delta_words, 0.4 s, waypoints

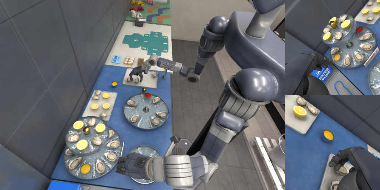R 2 822 934, 0 100 -1, -97 0 25, 56, tips 15 11 124, 24 82 125, 6 82 126, -10 41 66, -21 39 60. L 18 606 186, 0 100 0, 90 0 -43, 96, tips 15 12 123, 21 -106 124, 4 -106 125, -13 -107 122, -28 -104 102. Base. Camera 910, 5 73 68, 100 -6 0

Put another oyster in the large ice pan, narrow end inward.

R down 12 away 69 ccw 6t500500500i500500500m500500500r500500500l500500499 L right 0 tipaway 0 B500500500
